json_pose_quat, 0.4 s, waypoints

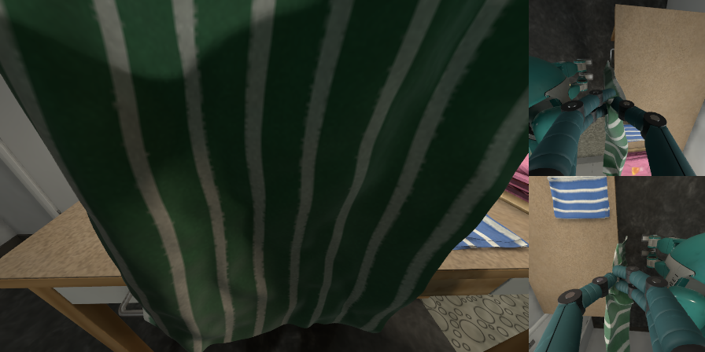R 314 -146 1198, 11 0 -99, -99 0 -11, 0, tips 0 -9 145, 12 2 146, -12 5 146. L 312 145 1220, 11 0 -99, 99 -1 11, 0, tips 0 -1 144, 12 -10 148, -12 -16 145. Base. Head 0 32. Camera 198 0 1067, 85 0 -52, 0 -100 0
{"right": {"position": [0.314, -0.146, 1.198], "rotation": [0.041, -0.707, 0.704, -0.040], "gripper": 0.000, "thumb": [0.000, -0.009, 0.145], "index": [0.012, 0.002, 0.146], "middle": [-0.012, 0.005, 0.146]}, "left": {"position": [0.312, 0.145, 1.220], "rotation": [0.041, 0.708, 0.704, 0.041], "gripper": 0.000, "thumb": [0.000, -0.001, 0.144], "index": [0.012, -0.010, 0.148], "middle": [-0.012, -0.016, 0.145]}, "base": [0.000, 0.000, 0.000], "head": [-0.001, 0.551]}

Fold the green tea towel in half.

{"right": {"position": [0.332, -0.147, 1.197], "thumb": [0.000, 0.007, 0.137], "index": [0.012, -0.009, 0.140], "middle": [-0.012, -0.007, 0.140]}, "left": {"position": [0.331, 0.145, 1.219], "thumb": [0.000, -0.016, 0.135], "index": [0.012, 0.008, 0.140], "middle": [-0.012, -0.010, 0.143]}, "base": [0.000, 0.001, 0.000]}
